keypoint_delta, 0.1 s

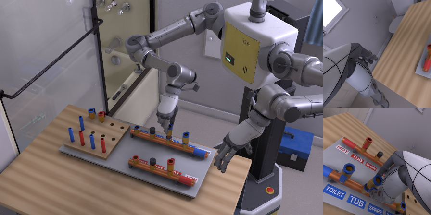R 28 1104 1179, 0 100 -1, -46 -1 -89, 18, tips 15 26 134, 17 72 135, 7 49 68, -11 47 60. L 228 927 855, 0 100 0, 86 0 52, 104, tips 9 10 133, 25 -112 135, 6 -113 135, -11 -113 131. Base. Camera 1230, 0 64 76, 100 0 0

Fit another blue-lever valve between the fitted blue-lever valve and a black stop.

R500503501493499486507499513t504541483i507459480m500499501r500499500 B500500500
